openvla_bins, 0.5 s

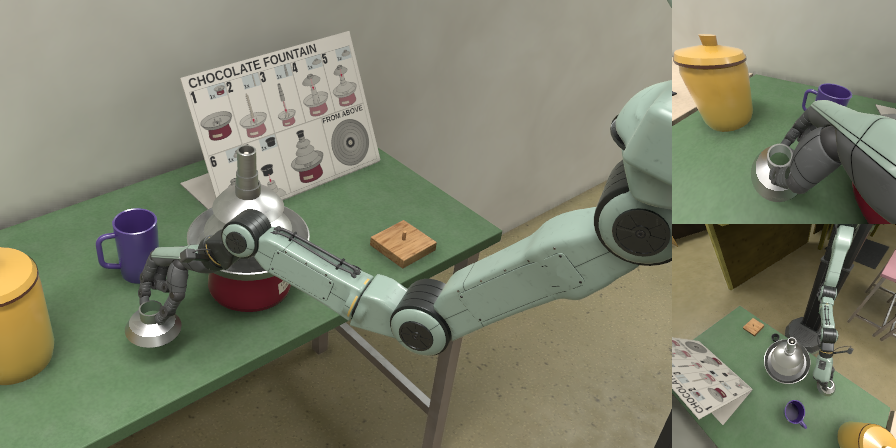R -343 156 1481, -42 87 25, -65 -48 59, 22, tips 19 27 148, 20 83 150, 8 53 76, -14 50 68. Camera 1128, 5 -80 -60

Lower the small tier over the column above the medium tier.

152 47 92 129 132 132 16 128 128 128 128 128 128 128 128 128 128 130 128
